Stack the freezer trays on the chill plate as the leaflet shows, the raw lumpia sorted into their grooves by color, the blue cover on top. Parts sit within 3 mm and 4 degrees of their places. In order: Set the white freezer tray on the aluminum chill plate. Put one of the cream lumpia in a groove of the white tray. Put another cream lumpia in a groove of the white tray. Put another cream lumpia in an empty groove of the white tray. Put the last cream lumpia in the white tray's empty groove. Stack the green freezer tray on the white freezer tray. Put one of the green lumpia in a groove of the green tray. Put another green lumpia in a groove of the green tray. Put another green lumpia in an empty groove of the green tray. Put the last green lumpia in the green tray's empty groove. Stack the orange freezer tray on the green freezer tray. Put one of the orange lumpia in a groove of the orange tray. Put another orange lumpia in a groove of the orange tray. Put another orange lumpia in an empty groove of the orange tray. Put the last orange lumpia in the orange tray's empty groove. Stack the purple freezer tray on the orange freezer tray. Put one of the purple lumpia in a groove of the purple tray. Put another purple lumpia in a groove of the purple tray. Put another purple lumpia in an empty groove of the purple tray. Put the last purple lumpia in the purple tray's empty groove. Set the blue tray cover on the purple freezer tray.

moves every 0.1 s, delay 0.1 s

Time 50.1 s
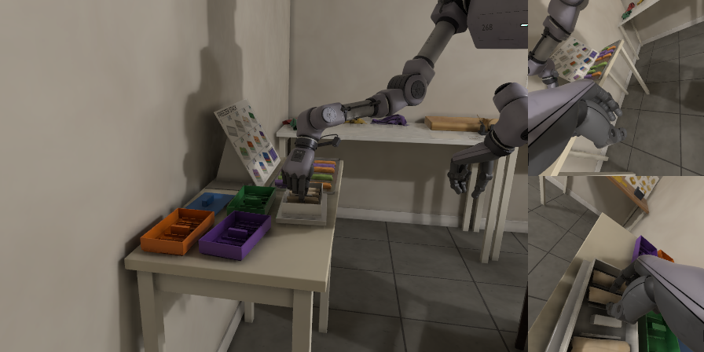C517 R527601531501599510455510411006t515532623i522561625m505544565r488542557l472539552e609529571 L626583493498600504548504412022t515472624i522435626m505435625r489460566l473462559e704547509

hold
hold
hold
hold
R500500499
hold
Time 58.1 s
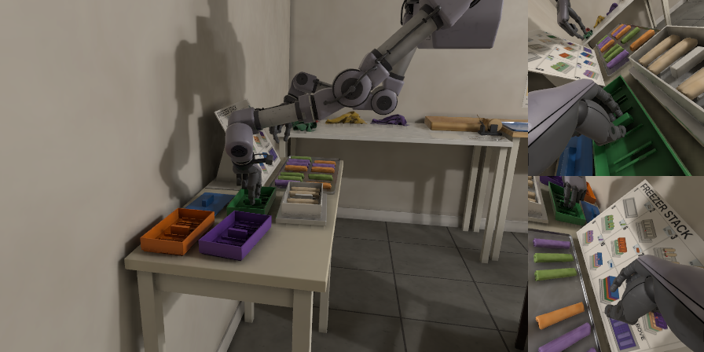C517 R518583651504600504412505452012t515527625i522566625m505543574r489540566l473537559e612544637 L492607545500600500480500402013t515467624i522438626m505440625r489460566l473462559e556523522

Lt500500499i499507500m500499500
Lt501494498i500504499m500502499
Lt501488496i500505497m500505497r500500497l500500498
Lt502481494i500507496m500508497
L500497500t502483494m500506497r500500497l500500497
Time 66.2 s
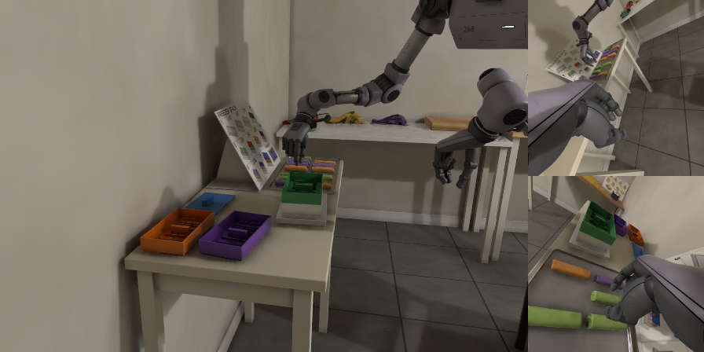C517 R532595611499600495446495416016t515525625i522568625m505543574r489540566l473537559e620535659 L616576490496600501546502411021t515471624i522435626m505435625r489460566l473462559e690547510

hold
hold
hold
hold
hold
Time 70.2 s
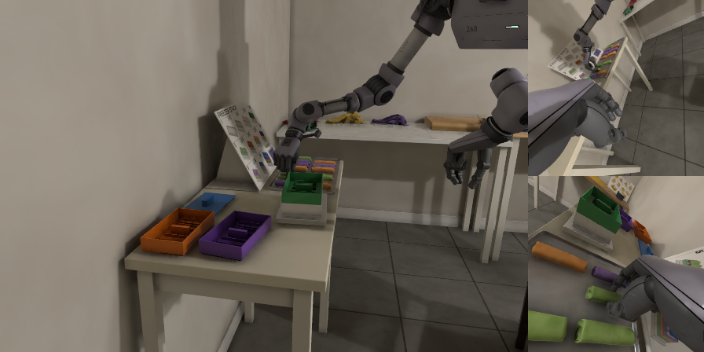C517 R524608608499600495450495414005t515533624i522563625m505543571r489540563l473537557e610536646 L621576489496600500549502413021t515471624i522435626m505435625r489460566l473462559e694547512

R503464478506499499500m500500497l500500498
R506468459508499498500m500500497r500500497l500500498
R509473444508499498500
R509477441508499499500t501505499m500500497r500501498l500501498
R509479440509499499500
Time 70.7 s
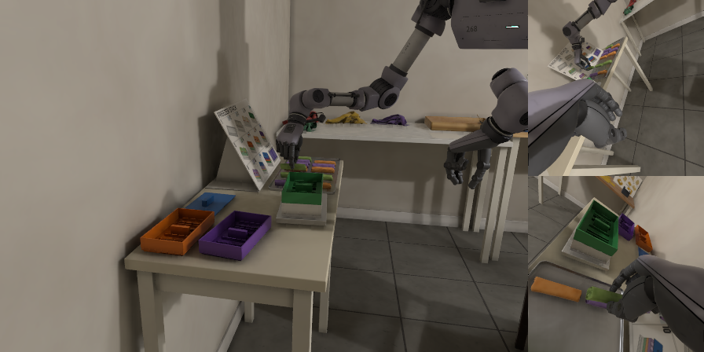C517 R526592594501600505451505413004t515534624i522563625m505543567r489540559l473538554e612539638 L621576489496600500549502413021t515471624i522435626m505435625r489460566l473462559e694547512

R509479438509498498500
R510480438509498498500i499494498m500501499r500501499l500501499
R509483441509499499500
R508498456507499499500
R505511472
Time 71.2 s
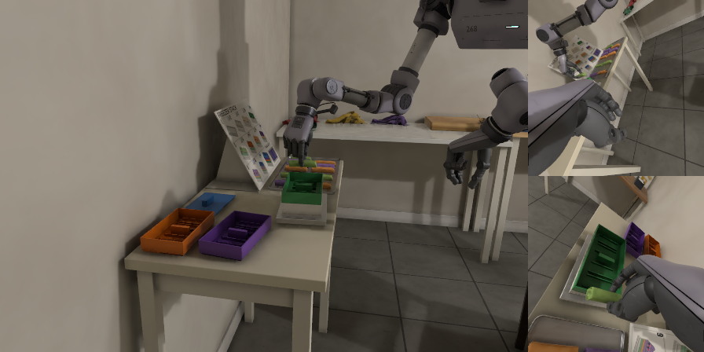C517 R531582564503598520453519414005t515533624i522562625m505544565r488542558l473539552e613539604 L621576489496600500549502413021t515471624i522435626m505435625r489460566l473462559e694547512

R503513489
hold
R500501500
hold
R500500500501500500500
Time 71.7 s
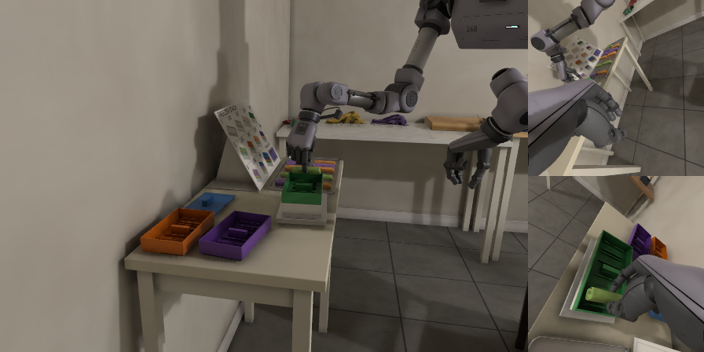C517 R532586557503597523454522414005t515533624i522562625m505544564r488542557l472539552e614538597 L621576489496600500549502413021t515471624i522435626m505435625r489460566l473462559e694547512

hold
R499504500
R499513500
R499519500
R500517500
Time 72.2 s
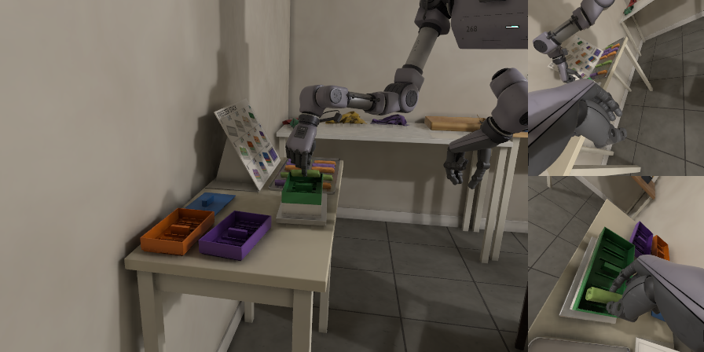C517 R532589557504597524454523414005t515533624i522562625m505544564r488542557l472539552e613538596 L621576489496600500549502413021t515471624i522435626m505435625r489460566l473462559e694547512

R500512500
hold
hold
hold
Rt501503499i500497499
Rt500499500i500499500
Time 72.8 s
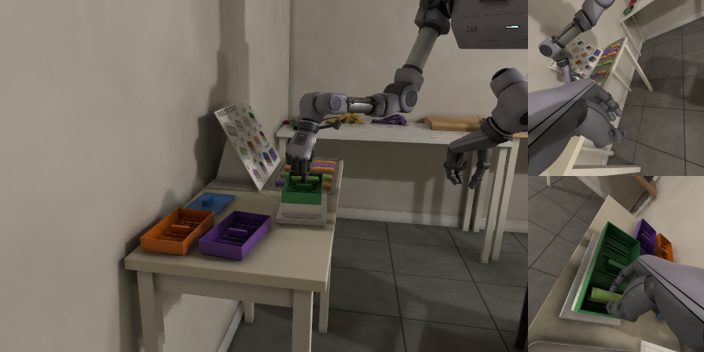C517 R532593557503597524454523414005t515533624i522562625m505544564r488542557l472539552e613538597 L621576489496600500549502413021t515471624i522435626m505435625r489460566l473462559e694547512

Ri500501500
hold
Rt500499500i500502500
hold
Rt500496500i500502500m500499503r500499502l500499502
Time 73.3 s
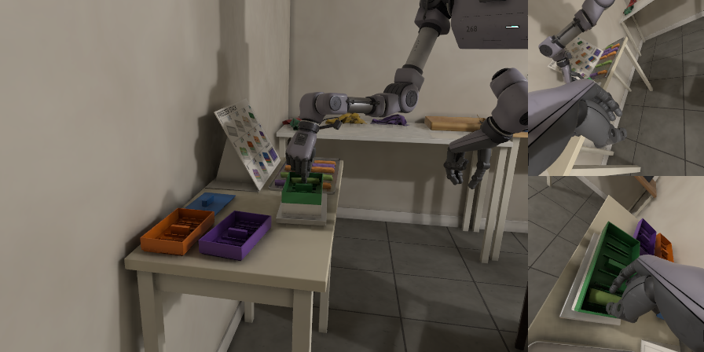C517 R532593557503597524454523414007t514531624i522563625m505544564r488542557l472539552e613538597 L621576489496600500549502413021t515471624i522435626m505435625r489460566l473462559e694547512

Rm500499506r500499505l500499504
R500490500499500500500m500500506r500498506l500499505
R500471500498500500500t501499500i500501501m500500506r500499505l500499505
R504468514495501501500m500500504r500499504
R512483539492501501500
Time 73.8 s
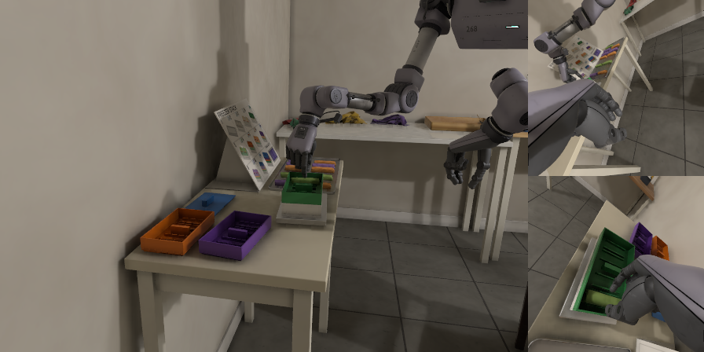C517 R532586557503597522454521414012t515528624i522566625m505544572r489540564l473538558e614538597 L621576489496600500549502413021t515471624i522435626m505435625r489460566l473462559e694547512

R521503561491501501500l500500501
R524513569491502501500m500500501
R523517567491502501500
R523518567491501500500
R523517566492501500500
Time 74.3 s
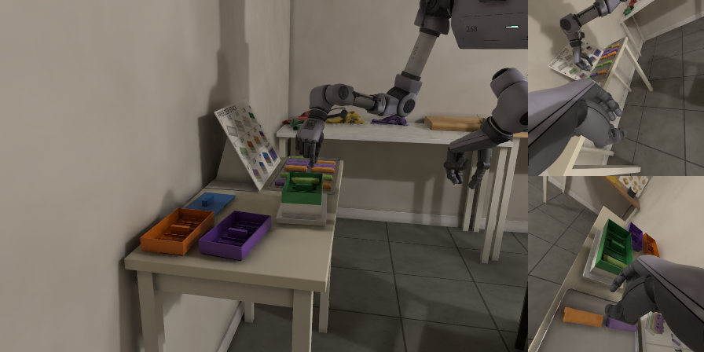C517 R542589587500600507451506413012t515528624i522566626m505543574r489540566l473537559e625545632 L621576489496600501549502413021t515471624i522435626m505435625r489460566l473462559e694547512

R523518567491502501500
R520522558492502501500
R513528538495501501500
R506526519497500500500
R503514507
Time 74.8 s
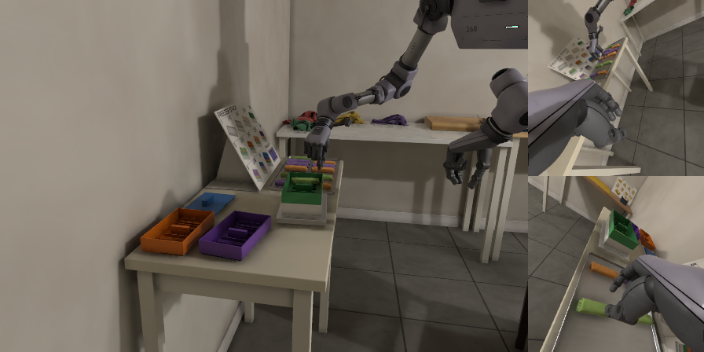C517 R552601613499600496449495414012t515528624i522566626m505543574r489540566l473537559e634532670 L621576489496600501549502413021t515471624i522435626m505435625r489460566l473462559e694547512

R500503502500500500500
R500500501
hold
R500503501t500497500i500502500
R499510501
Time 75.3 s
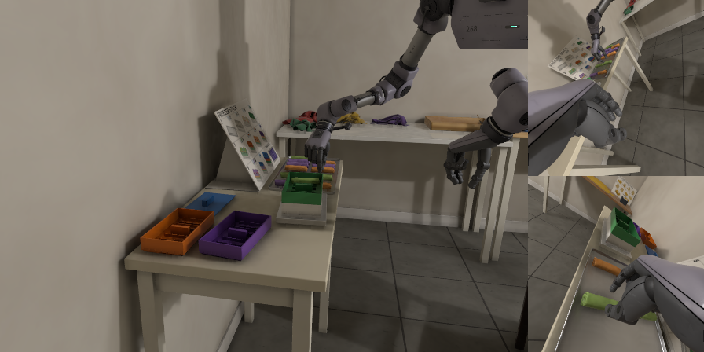C517 R552602614499600495449495414012t515528624i522566626m505543574r489540566l473537559e634532670 L621576489496600500549502413021t515471624i522435626m505435625r489460566l473462559e694547512

R499514501i500502500
R500514500500499500500
R501511500
hold
hold
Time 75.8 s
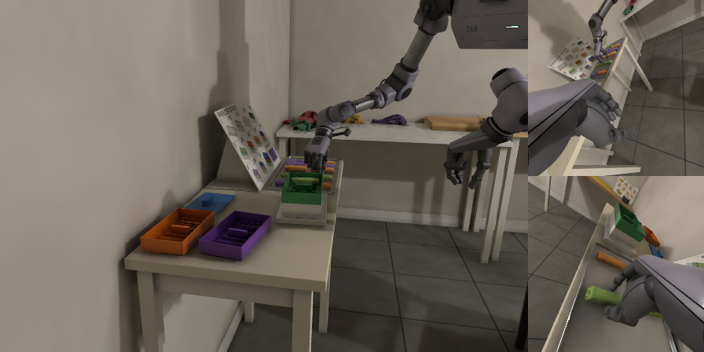C517 R552608615499600495450495413016t515525624i522568626m505543574r489540566l473537559e634534667 L621576489496600500549502413021t515471624i522435626m505435625r489460566l473462559e694547512

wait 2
Rt500502500i500497500
Rt500505500i500494500
Rt500505500i500494500
Rt500505500i500493499
Rt500504500
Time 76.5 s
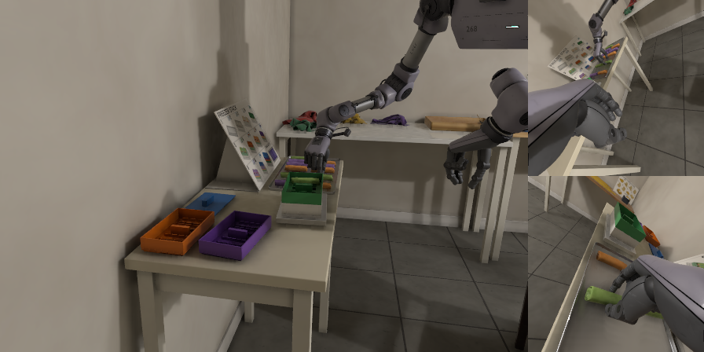C517 R552608614499600495450495413009t515529624i522563626m505543574r489540566l473537559e634534667 L621576489496600500549502413021t515471624i522435626m505435625r489460566l473462559e694547512

Rt500502499
Rt501507498i500492497m500500497r500501498l500500498
Rr500500497
R499498499t501508498i499492498m500500497l500500497
R497487493m500500497r500500497
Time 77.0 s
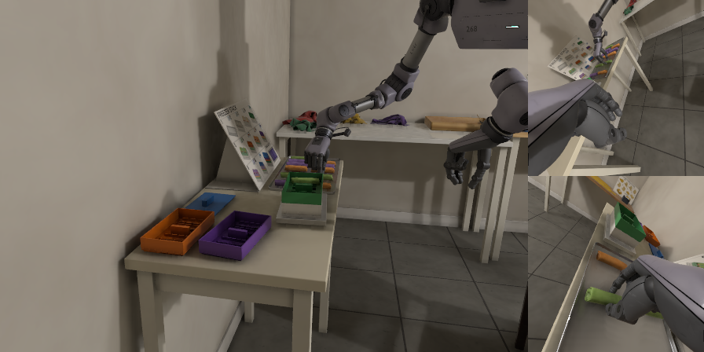C517 R552608615499600495450495413007t515530624i522560625m505543572r489540563l473537558e634534667 L621576489496600500549502413021t515471624i522435626m505435625r489460566l473462559e694547512

R494476484m500500497r500500497l500500498
R489472467499500500500m500500497l500500498
R484474451498499500500m500500497r500500497l500500498
R482476441
R481477442499499500500m500500497r500501498l500501498
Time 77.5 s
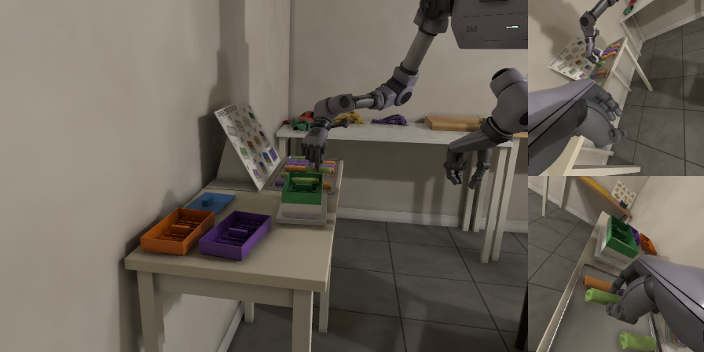C517 R547597599499600493451494413006t515530624i522559626m505544567r489540559l473537555e631538659 L621576489496600500549502413021t515471624i522435626m505435625r489460566l473462559e694547512

R482476442499499500500
R482476443499499500500
R482476442499499501500m500501499r500502499l500501499
R482478443499499501500
R482481444499499500500
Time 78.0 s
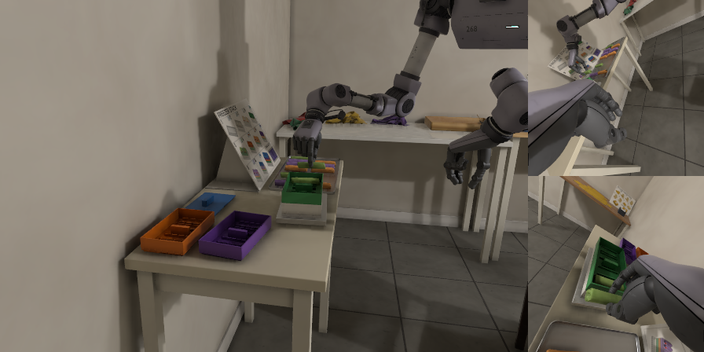C517 R537585569498600491452492413006t515531624i522559626m505544564r488542557l473539553e623545628 L621576489496600500549502413021t515471624i522435626m505435625r489460566l473462559e694547512

R482486444498499500500
R488504460
R494520479
R499519494
R499508499
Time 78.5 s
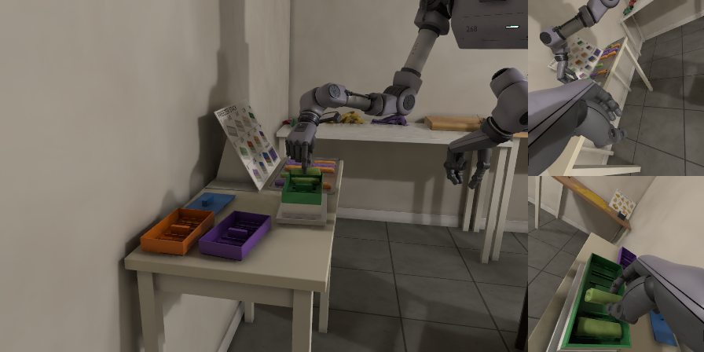C517 R531586549499599490453491412006t515531624i522559626m505544564r488543557l472539552e615541606 L621576489496600500549502413021t515471624i522435626m505435625r489460566l473462559e694547512

hold
hold
R500509500
R499517499500499500500
R499519499
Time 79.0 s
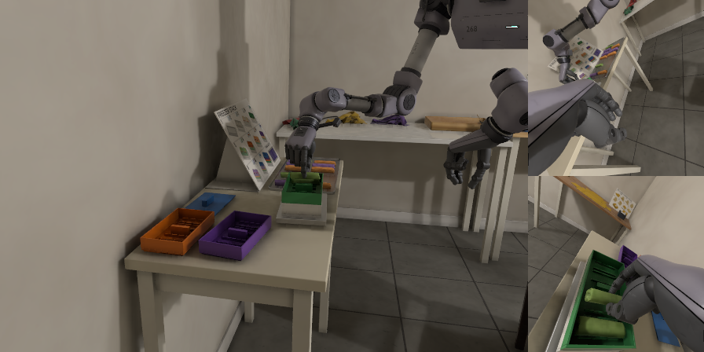C517 R530589549499599490453490412006t515531624i522559626m505544564r488543557l472539552e615541605 L621576489496600500549502413021t515471624i522435626m505435625r489460566l473462559e694547512

R499515500
R500509501
hold
hold
hold
Rt501503499i500497499
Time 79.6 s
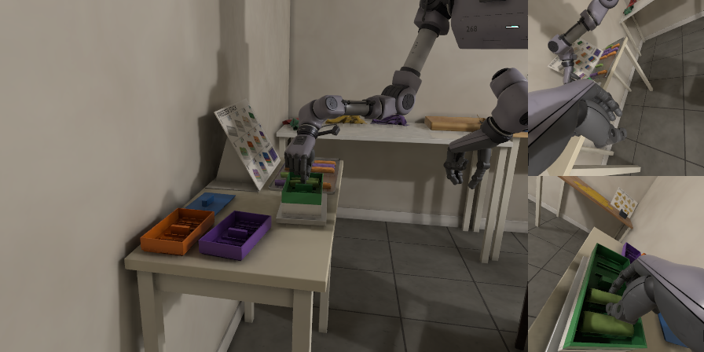C517 R530594548499599490454490412006t515531624i522559626m505544564r488543557l472539552e614540605 L621576489496600500549502413021t515471624i522435626m505435625r489460566l473462559e694547512

Rt500499500i500499500
Ri500501500
Ri500501500
Rt500499500i500501500
Ri500501500
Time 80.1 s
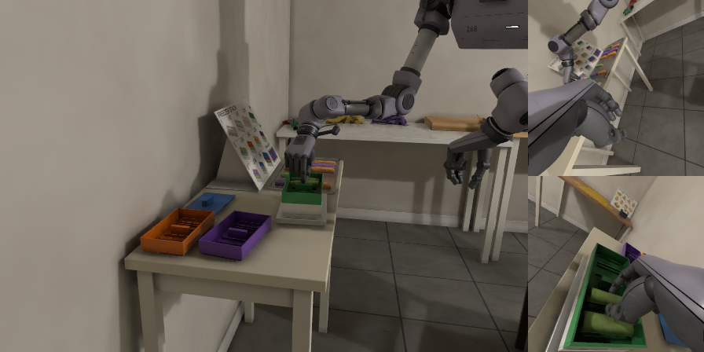C517 R530594548499599490454490412008t515529624i522561626m505544564r488543557l472539552e614540605 L621576489496600500549502413021t515471624i522435626m505435625r489460566l473462559e694547512

Rt500498500i500503500
Rm500500501r500500501l500500501
Ri500504500m500499505r500498504l500499504
Rm500499507r500498506l500499505
R500490500m500499507r500498506
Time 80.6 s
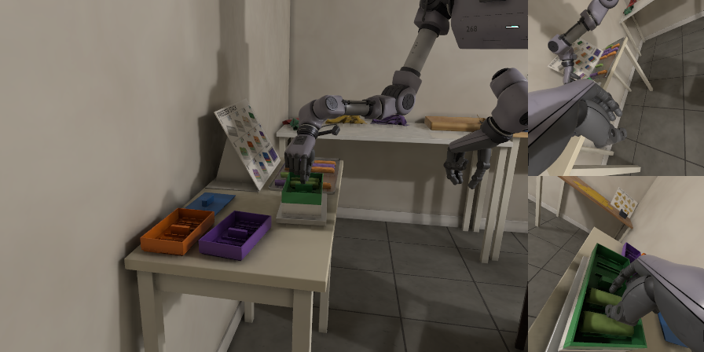C517 R530594548499599490454490412011t515527624i522564626m505544567r488542559l473539555e614540605 L621576489496600500549502413021t515471624i522435626m505435625r489460566l473462559e694547512

R500472500m500500504l500499503
R499464511501501500500m500500502r500500502
R498471532m500500502r500500502
R497489552501501500500l500500501
R497507563501501500500
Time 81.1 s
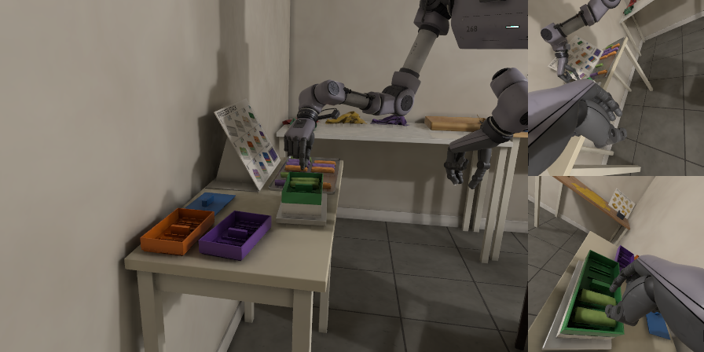C517 R530582557498600491453491412012t515527624i522566626m505543573r489540565l473537558e615541610 L621575489496600500549502413021t515471624i522435626m505435625r489460566l473462559e694547512

R497518565501502499500
R496521567
R496519565501501500500
R496520567502501500500
R497521567
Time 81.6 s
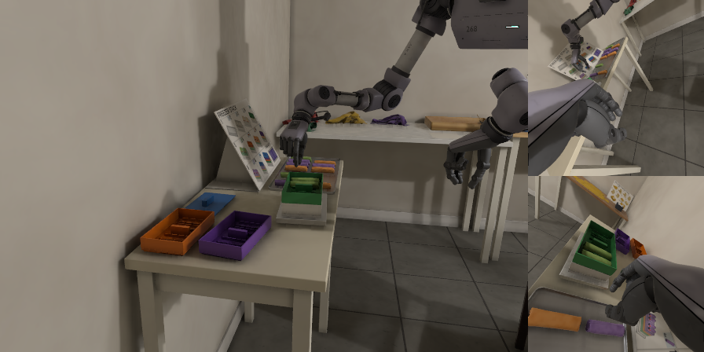C517 R528590590498600493451493413012t515527624i522566626m505543574r489540566l473538559e615540640 L621576489496600501549502413021t515471624i522435626m505435625r489460566l473462559e694547512

R496521566501501500500
R496521557501502500500
R498521542
R499517524
R500509511
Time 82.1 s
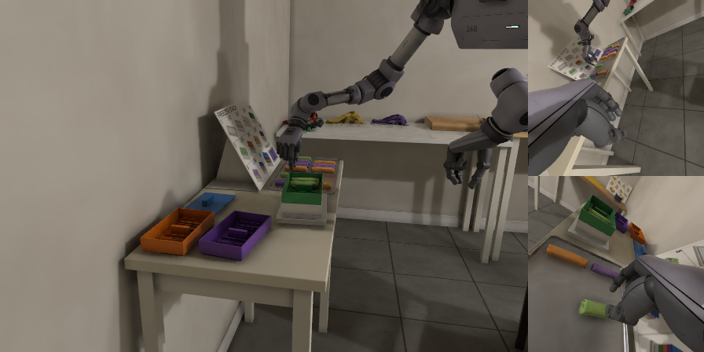C517 R527601619499600494449495414012t515527624i522566626m505543574r489540566l473538559e614531660 L621576489496600500549502413021t515471624i522435626m505435625r489460566l473462559e694547512

hold
hold
R500500499
hold
hold
R499500499
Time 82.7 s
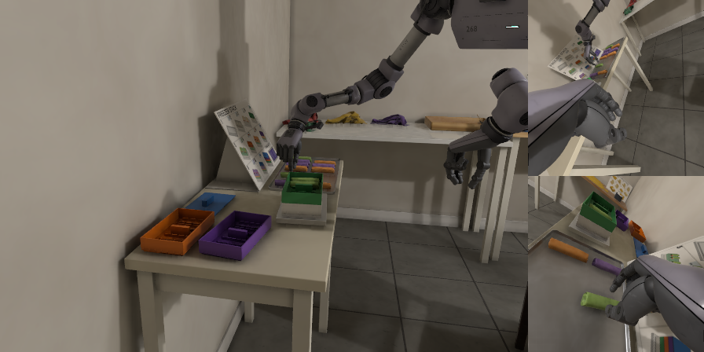C517 R527602620499600495449495414012t515527624i522566626m505543574r489540566l473538559e613531660 L621576489496600500549502413021t515471624i522435626m505435625r489460566l473462559e694547512

hold
hold
hold
R500507500t500498501i500502500
R500513500i500503500
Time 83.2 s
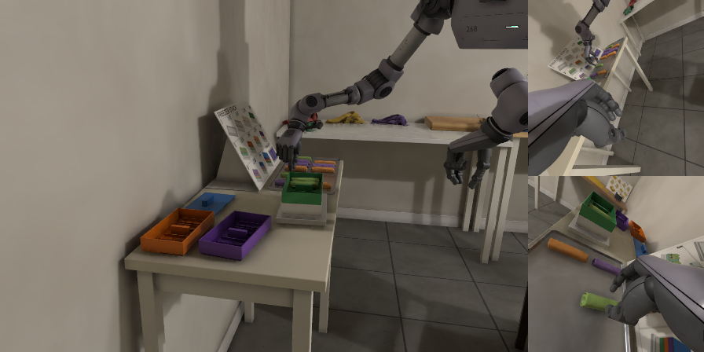C517 R527603620499600495449495414012t515527624i522566626m505543574r489540566l473538559e613531660 L621576489496600500549502413021t515471624i522435626m505435625r489460566l473462559e694547512

R500514499500499500500
R500512500i500501500
R500507500
hold
R500501500
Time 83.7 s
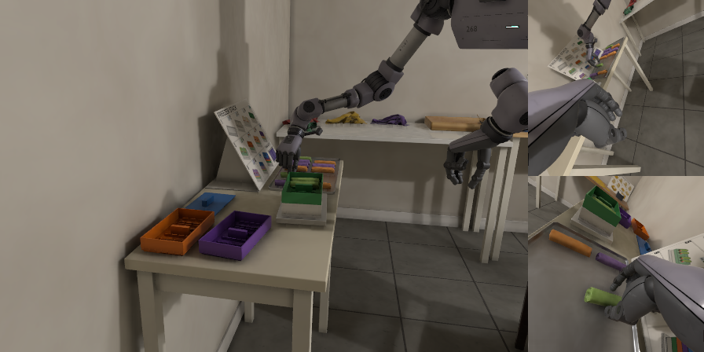C517 R527608620499600494450495414015t514525625i522568626m505543574r489540566l473538559e612533656 L621576489496600500549502413021t515471624i522435626m505435625r489460566l473462559e694547512

hold
R500500500
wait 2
R500500501
R500500502
hold
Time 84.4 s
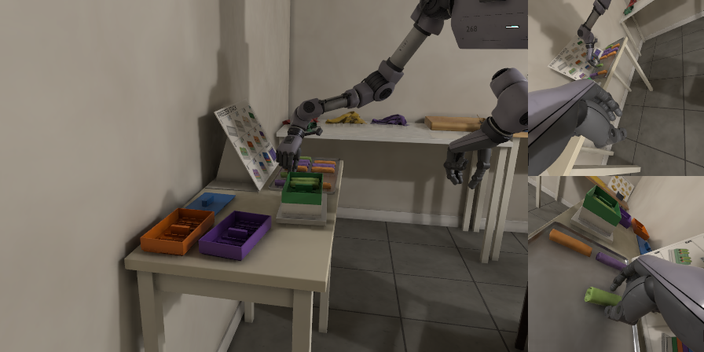C517 R527608620499600495450495414015t514525625i522568626m505543574r489540566l473538559e612533656 L621576489496600500549502413021t515471624i522435626m505435625r489460566l473462559e694547512

hold
hold
Rt501506500i500496500
Rt501507500i500494500
Rt500507500
Rt500506500i499494500
